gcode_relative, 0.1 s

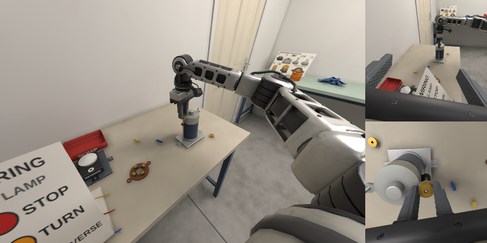R 523 -270 178, 0 0 -100, -38 93 0, 24. L 331 315 444, 46 -87 -18, -87 -40 -29, 110. Base. Head -29 36. Camera 117 -43 476, 71 -39 -59, -49 -87 0

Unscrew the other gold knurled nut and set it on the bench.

T1 G91 G1 X0.0 Y0.0 Z0.0 A0.0 B0.0 C0.0 S34.6
